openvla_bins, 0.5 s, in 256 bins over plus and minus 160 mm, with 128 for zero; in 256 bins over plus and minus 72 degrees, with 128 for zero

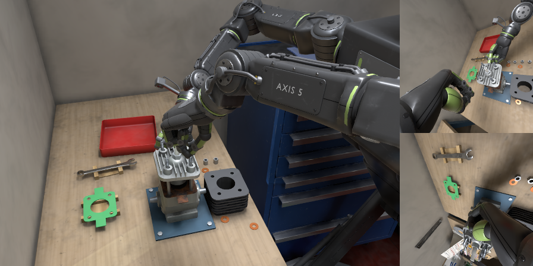R -107 30 893, -36 43 -83, -16 85 50, 0, tips -19 45 114, 20 35 79, 6 44 74, -10 40 66, -22 39 59. L -19 34 694, 1 82 57, 86 29 -43, 0, tips 16 -44 119, 25 -45 124, 7 -47 124, -10 -42 59, -21 -40 54. Base. Camera 706, 0 -82 -57

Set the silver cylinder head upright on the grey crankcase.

127 127 128 127 125 132 1 128 128 128 128 128 128 128 128 128 128 128 128 128 128 128 127 128 129 128 128 128 0 125 151 140 132 116 134 129 116 136 128 127 125 128 127 125 128 128 128
